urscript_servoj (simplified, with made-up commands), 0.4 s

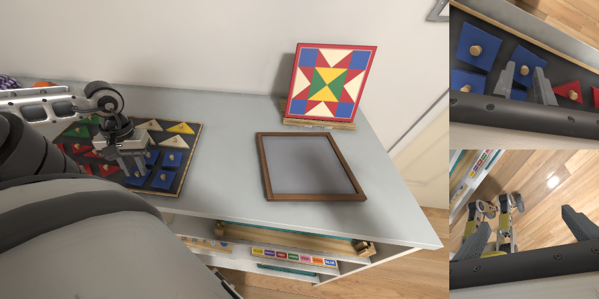R joints -8 106 33 133 -61 97 -129, 274 -296 1059, 0 0 -100, 0 -100 0, 110. L joints 95 118 -113 129 -97 82 -126, 181 429 840, -11 -9 -99, -67 74 0, 29. Torso joints 381. Base. Head 39 47. Camera 102 50 1253, 53 43 -74, 63 -78 0
right: servoj([-0.1338, 1.8514, 0.5844, 2.3205, -1.0634, 1.6868, -2.2585])
right: rq_move(0)
left: servoj([1.6616, 2.0633, -1.9800, 2.2562, -1.7015, 1.4301, -2.1964])
left: rq_move(187)
set_torso([0.381])
set_base([0.000, 0.000, 0.0000])
set_head([0.6811, 0.8277])

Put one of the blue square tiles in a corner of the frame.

left: servoj([1.6530, 2.0565, -2.0010, 2.2486, -1.7148, 1.4034, -2.1952])
set_base([0.000, 0.000, -0.0001])
set_head([0.6798, 0.8276])
